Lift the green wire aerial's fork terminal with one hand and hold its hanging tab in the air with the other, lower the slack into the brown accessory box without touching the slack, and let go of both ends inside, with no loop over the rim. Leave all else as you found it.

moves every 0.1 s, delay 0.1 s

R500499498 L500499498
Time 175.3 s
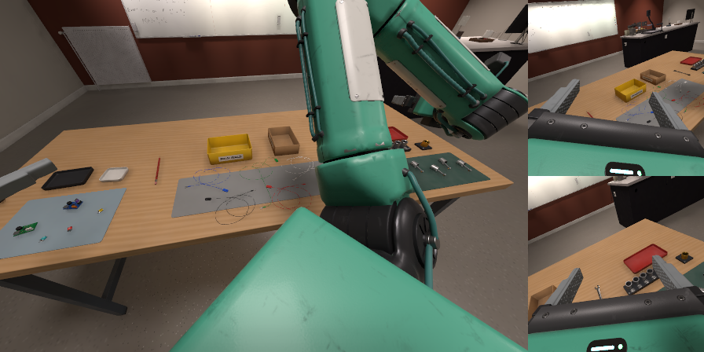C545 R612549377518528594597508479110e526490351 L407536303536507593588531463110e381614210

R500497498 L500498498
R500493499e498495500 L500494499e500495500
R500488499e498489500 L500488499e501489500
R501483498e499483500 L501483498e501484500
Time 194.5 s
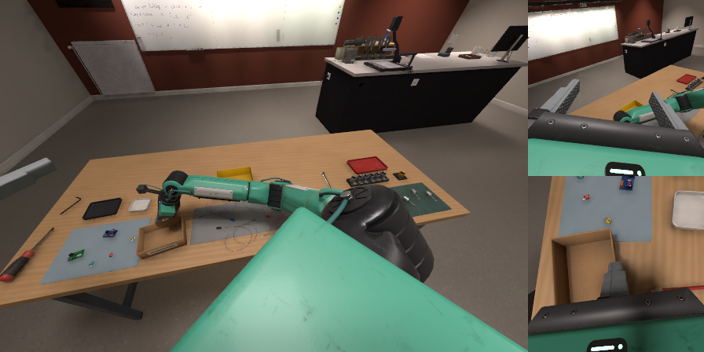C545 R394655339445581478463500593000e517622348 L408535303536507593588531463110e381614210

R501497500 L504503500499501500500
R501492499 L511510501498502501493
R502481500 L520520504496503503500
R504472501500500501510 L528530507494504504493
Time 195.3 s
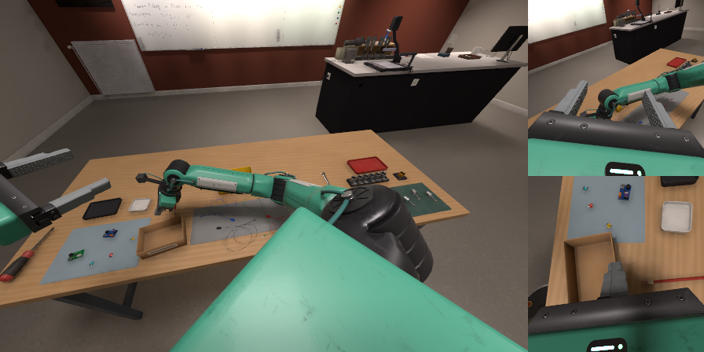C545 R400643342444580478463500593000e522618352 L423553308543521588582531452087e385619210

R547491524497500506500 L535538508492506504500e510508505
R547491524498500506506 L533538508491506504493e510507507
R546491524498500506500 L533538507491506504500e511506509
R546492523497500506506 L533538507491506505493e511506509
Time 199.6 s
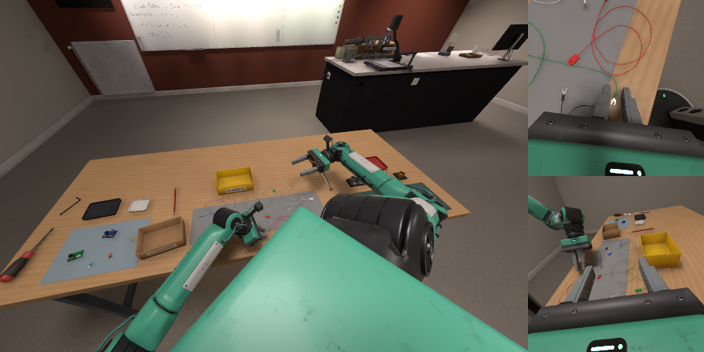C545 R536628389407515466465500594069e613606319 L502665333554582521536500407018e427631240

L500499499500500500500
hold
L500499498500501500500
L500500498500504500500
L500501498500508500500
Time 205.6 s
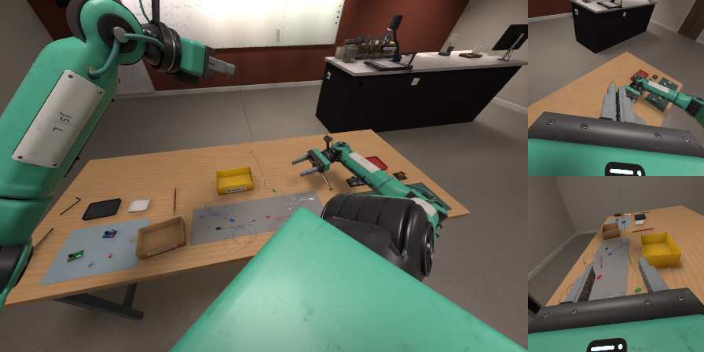C545 R536628389407515466465500594069e614606319 L482522363562537569574501433004e401559265

L497446500504496496500e503462500
L497446500504496497500e502456497
L497445499504496497500
L498445498503496497500
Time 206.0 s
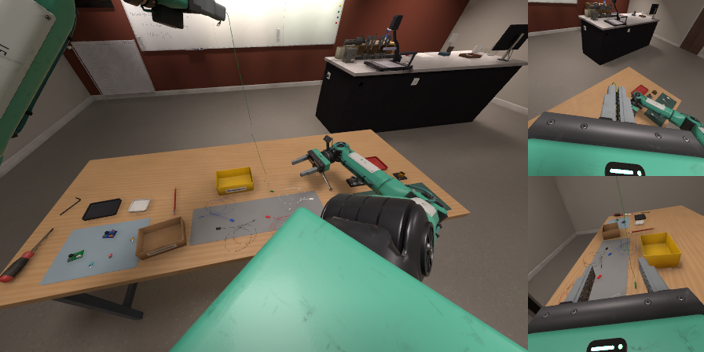C545 R536628389407515466465500594069e614606319 L481501363560531574578500437004e402542265

L499446499503497498500e512456495
R499499498 L500446499503497499500e514454493
R493498496 L499445498503497499500
R486497494 L500446497502498498500
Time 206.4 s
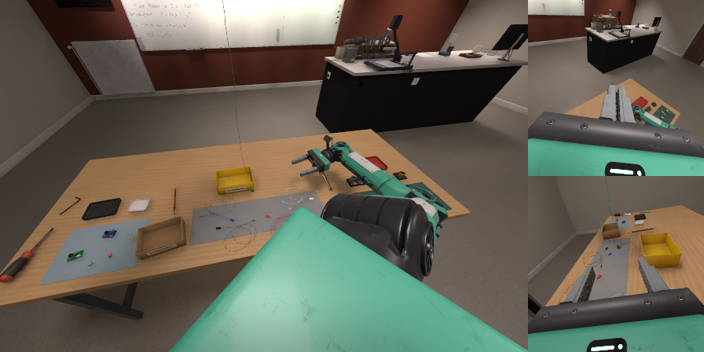C545 R536627388407515466465500594069e614606319 L480474364557526578581500441004e407523263

R476497491 L499450498502497498500e522461492
R467497488 L499454498503497498500e521463491
R462496486 L499461497
R462496486500500501500 L499470497502498499500
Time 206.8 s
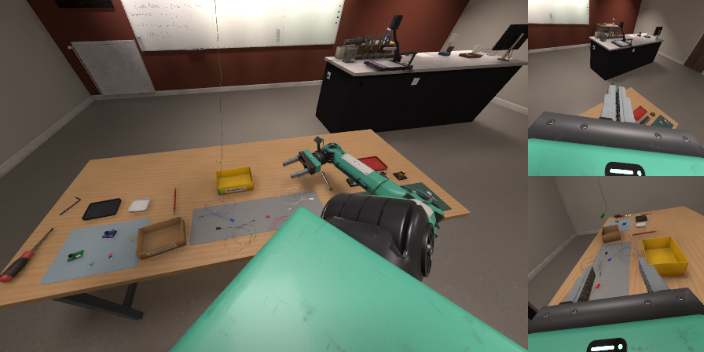C545 R524627385407515465465501594069e612608319 L480453364555522581583500444004e416506260

R465497487 L499480499
R469496488 L500488499
R477497491 L500494498
R486498494
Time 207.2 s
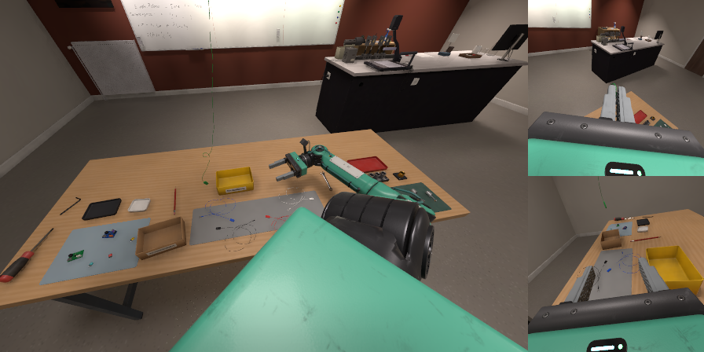C545 R510626380407514465465501594069e609611320 L480446364554521582584500445004e423500258

R494498496
hold
L501499497
hold
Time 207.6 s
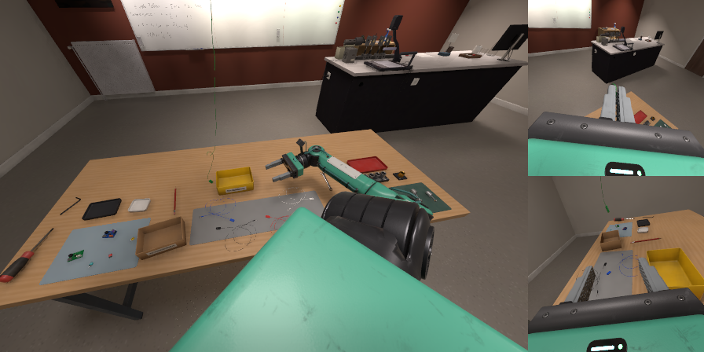C545 R506625379407514465465500594069e609612320 L480446364554521582584500445004e423500258

hold
hold
L500499496
hold
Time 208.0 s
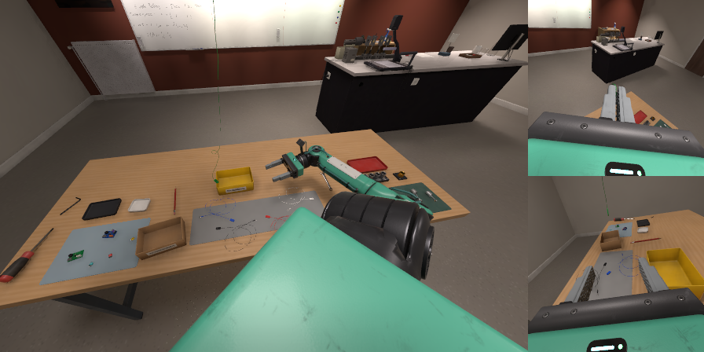C545 R506625379407514465465500594069e609612320 L480446364554521582584500445004e423500258

hold
hold
hold
hold
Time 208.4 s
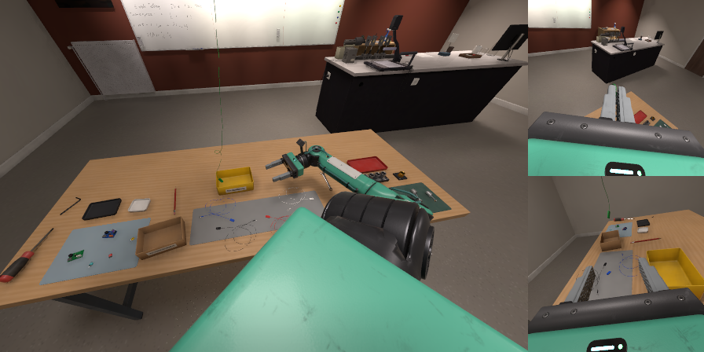C545 R506625379407514465465500594069e609612320 L480446364554521582584500445004e423500258

hold
hold
hold
hold
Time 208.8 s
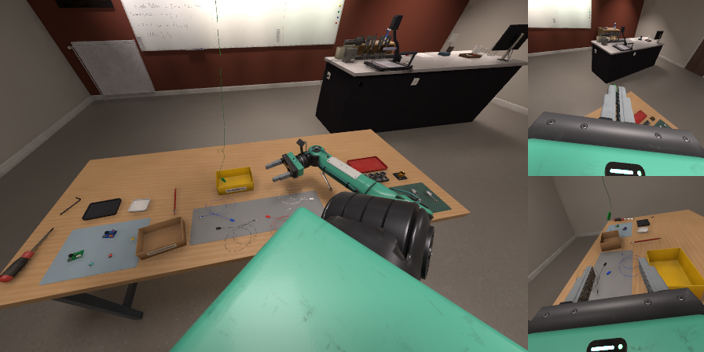C545 R506625379407514465465500594069e609612320 L480446364554521582584500445004e423500258

hold
hold
hold
hold
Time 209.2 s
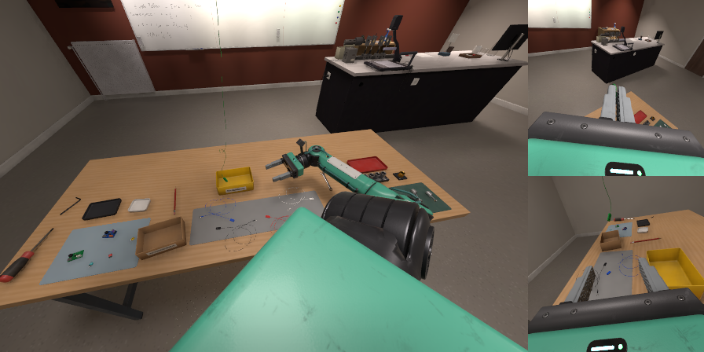C545 R506625379407514465465500594069e609612320 L480446364554521582584500445004e423500258

hold
hold
hold
hold
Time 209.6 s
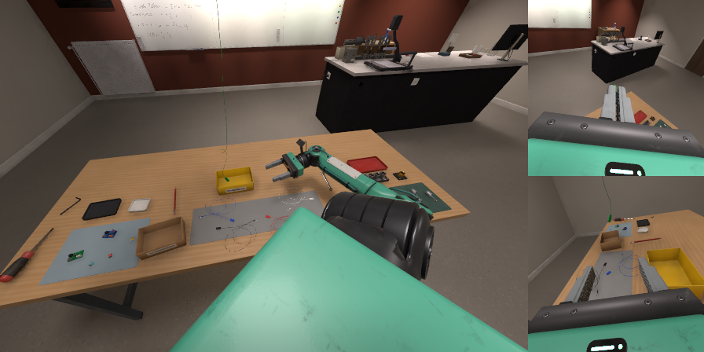C545 R506625379407514465465500594069e609612320 L480446364554521582584500445004e423500258

hold
hold
hold
hold
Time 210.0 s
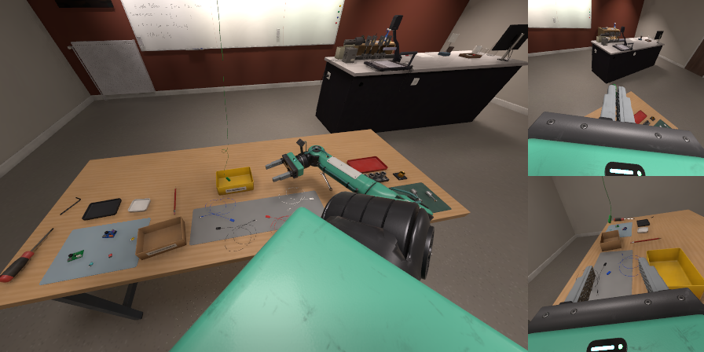C545 R506625379407514465465500594069e609612320 L480446364554521582584500445004e423500258

hold
hold
hold
hold
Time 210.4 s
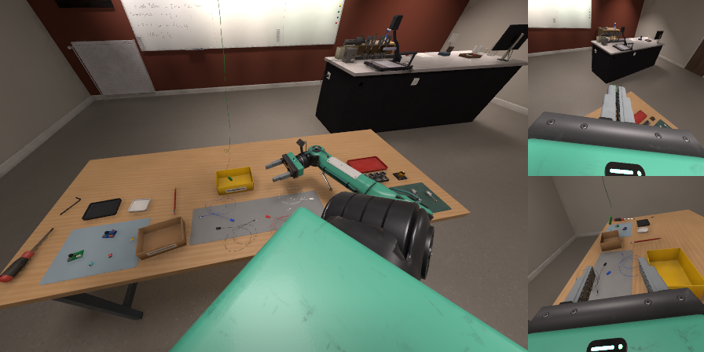C545 R506625379407514465465500594069e609612320 L480446364554521582584500445004e423500258

hold
hold
hold
hold
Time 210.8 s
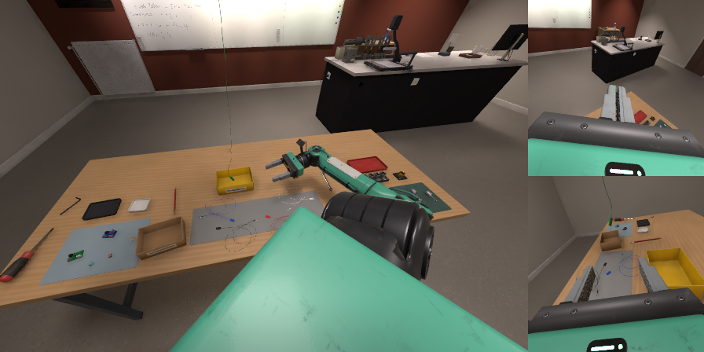C545 R506625379407514465465500594069e609612320 L480446364554521582584500445004e423500258

hold
hold
hold
hold
